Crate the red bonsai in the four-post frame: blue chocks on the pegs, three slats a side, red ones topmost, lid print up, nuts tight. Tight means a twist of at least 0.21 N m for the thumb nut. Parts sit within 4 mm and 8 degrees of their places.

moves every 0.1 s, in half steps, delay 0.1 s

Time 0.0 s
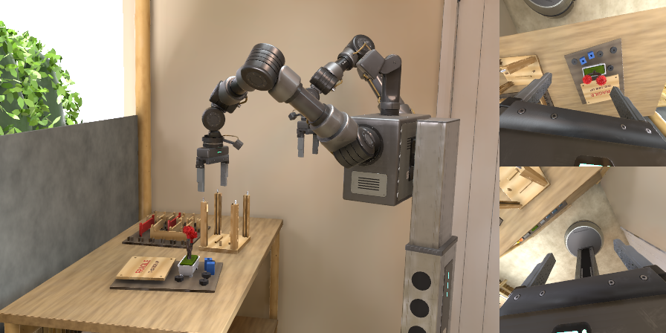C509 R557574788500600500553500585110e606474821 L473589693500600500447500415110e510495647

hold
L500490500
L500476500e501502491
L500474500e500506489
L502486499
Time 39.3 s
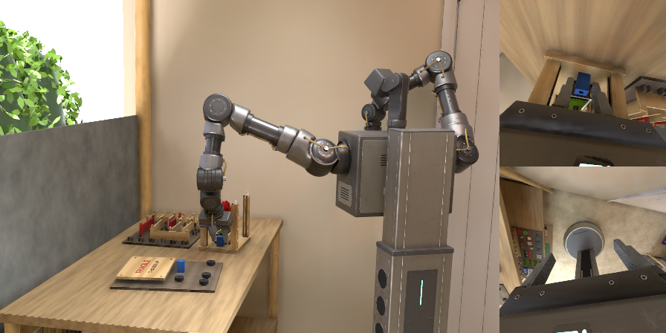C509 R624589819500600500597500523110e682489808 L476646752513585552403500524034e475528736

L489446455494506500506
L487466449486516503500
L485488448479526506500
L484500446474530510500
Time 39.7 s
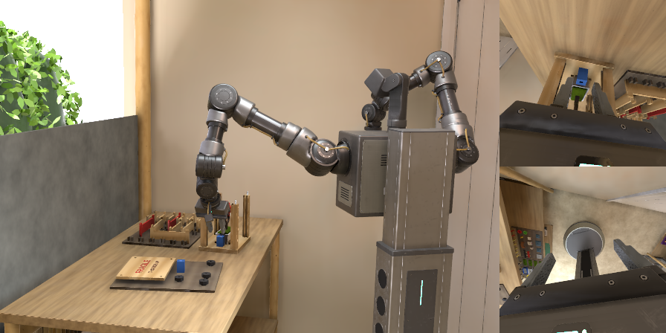C509 R624589819500600500597500523110e682489808 L474637742515588545405500531040e479522739

L482502447475530512500
L483500444475530512500
L484500446475530514500
L482500447476530516500
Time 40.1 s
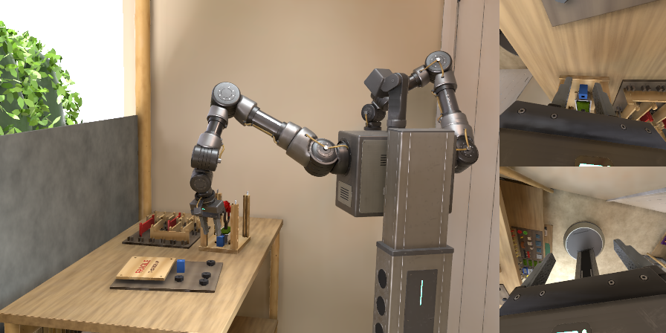C509 R624589819500600500597500523110e682489808 L470637733515595528412500548040e480522746

L480500448477530517500
L479500446477530517500
L479498446479530519500
L480498448480530520500e504510522
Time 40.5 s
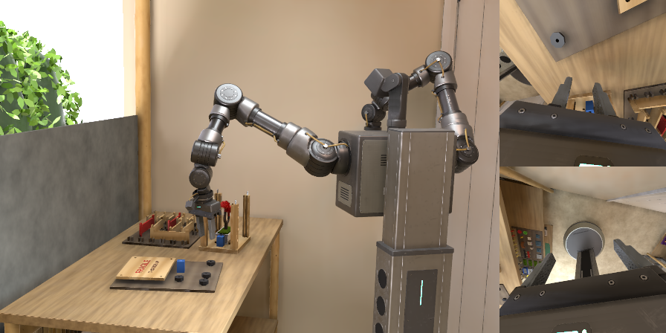C509 R624589819500600500597500523110e682489808 L466637722508599510425500566040e482524754

L478498448481530522500e502508516
L478498448483530522500
L478496448483530522500
L476498449483530523500
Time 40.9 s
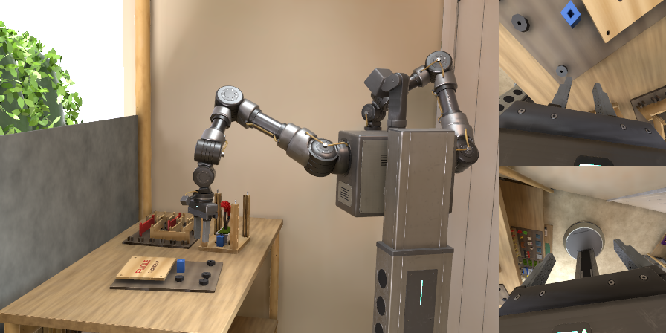C509 R624589819500600500597500523110e682489808 L461637710492600495443500582040e482526757

L475498452486530525500
L478496453488530526500
L478494453488530526500
L478496453491530527500
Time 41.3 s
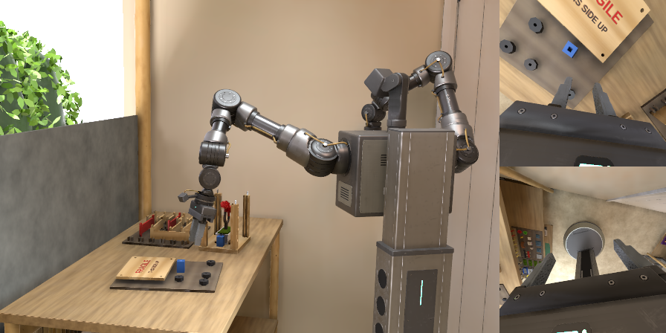C509 R624589819500600500597500523110e682489808 L457636701476596489459500591040e480528755

L476496453491530527500
L477500455493528526500
L478504459495528526500
L485522471497520520500
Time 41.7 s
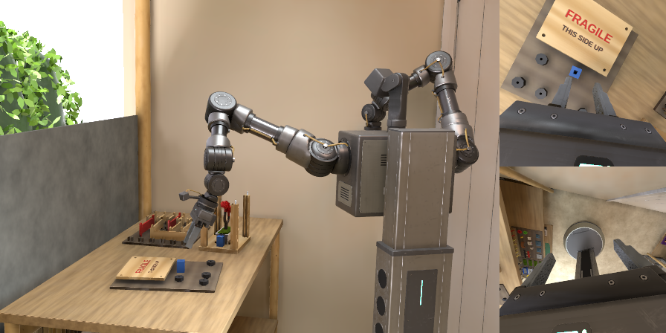C509 R624589819500600500597500523110e682489808 L452636692456590491479500598040e475531743

L492536484498512511500
L496530495
hold
L501500502
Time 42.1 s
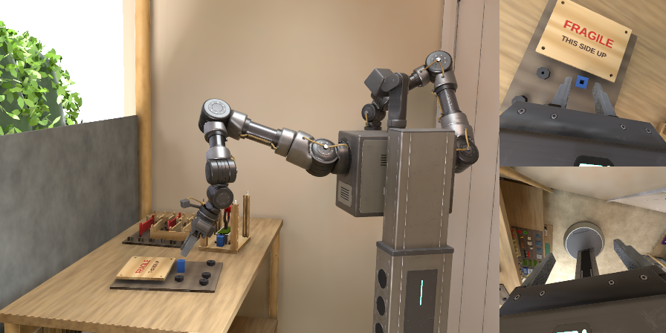C509 R624589819500600500597500523110e682489808 L450641688448585494489500599040e472536732

hold
L502500499
L500510500501504502500
L500528500501510502500
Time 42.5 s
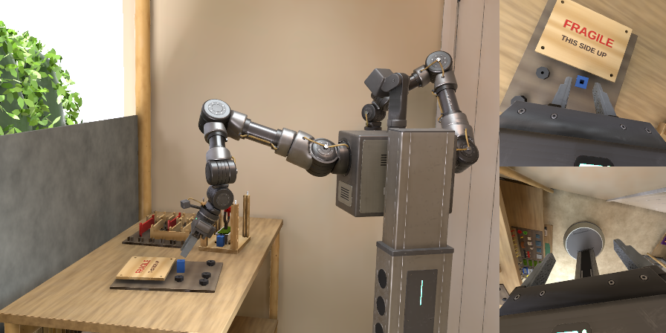C509 R624589819500600500597500523110e682489808 L450641688447585494489500599040e471537731

L501542497502512499500
L501546497
L500536500
hold
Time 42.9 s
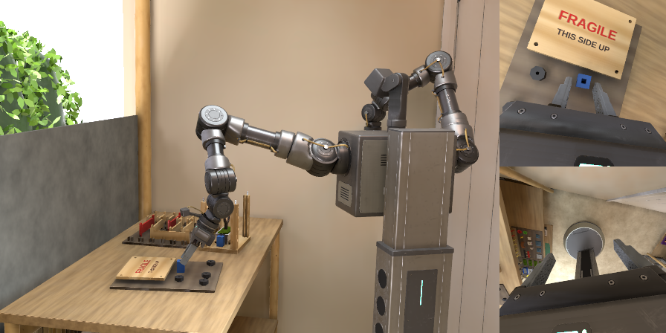C509 R624589819500600500597500523110e682489808 L450649688447585498495499600040e469543725

hold
hold
L502500499500500500460
hold
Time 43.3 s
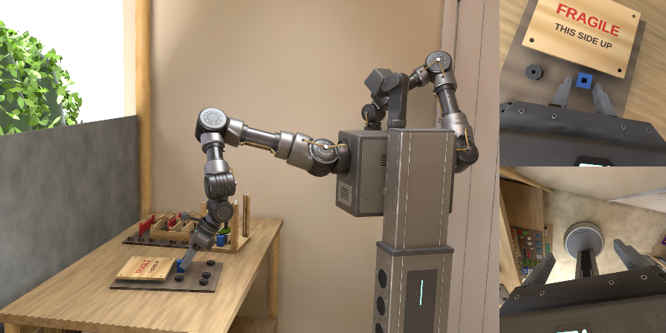C509 R624589819500600500597500523110e682489808 L450651688447585498495499600040e469543725

hold
hold
hold
hold
hold
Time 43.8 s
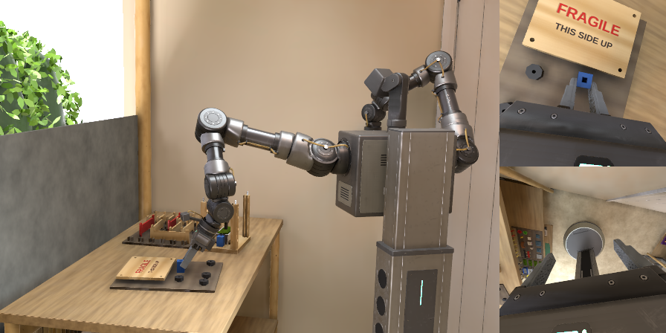C509 R624589819500600500597500523110e682489808 L450651688447585498495499600023e469543724

hold
L500470500
L501442504500498500500
L509424524500492500500
L517422549500482500500e534428585
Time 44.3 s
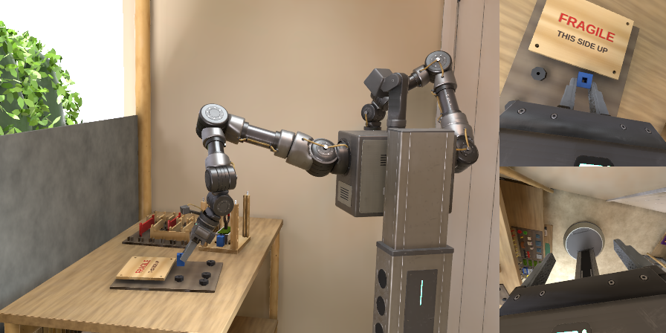C509 R624589819500600500597500523110e682489808 L451642689447585497493499600023e471537730

L522424571500474500500
L526430580500470500500
L528432586498470501500
L529432587500470500500
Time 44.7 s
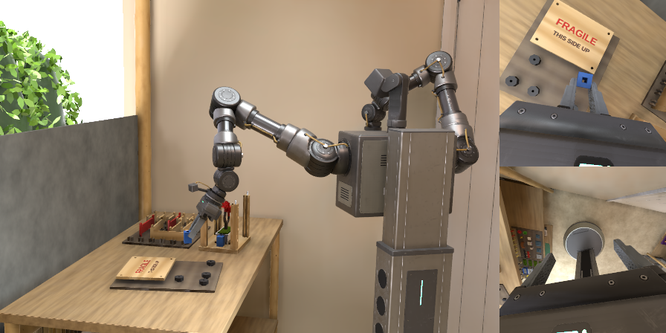C509 R624589819500600500597500523110e682489808 L456627705448585487474499597023e483524758

L531432587500468500500
L531432587500468500500
L529432587500468500500
L530436589500468500500
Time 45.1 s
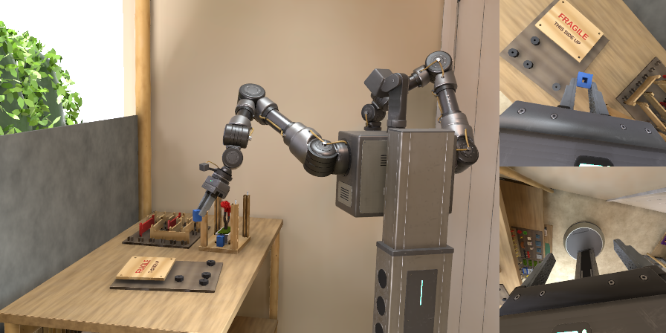C509 R624589819500600500597500523110e682489808 L462613723452585476453499588023e510523791

L530444591500466500500e653514598
L532452597502464499500
L534464601502464499500
L535472604500462500500
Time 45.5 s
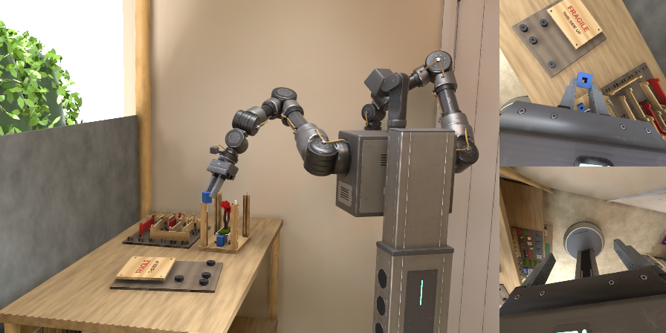C509 R624589819500600500597500523110e682489808 L469603742460585465433499575023e539527808

L536484606500462500500
L538492605500462500500
L538500605502460499500e560504505
L538502607502460499500e540494498
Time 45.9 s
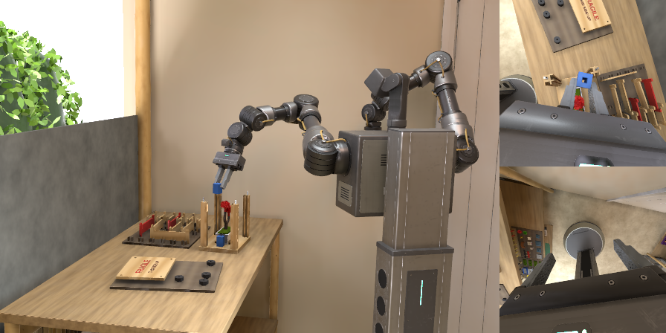C509 R624589819500600500597500523110e682489808 L476601764470584455416499554023e558532813

L537504608502460499500e521484494
L537506604502462499500
L532520590502468499500
L524538570502474499500
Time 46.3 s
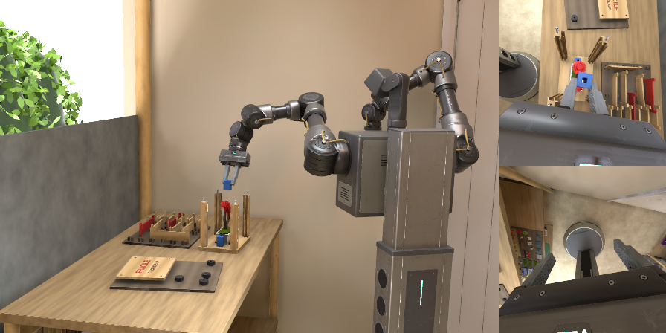C509 R624589819500600500597500523110e682489808 L484602784483584449405499531023e561529812

L512558538502484499500
L503572514
L500578500
L499578498
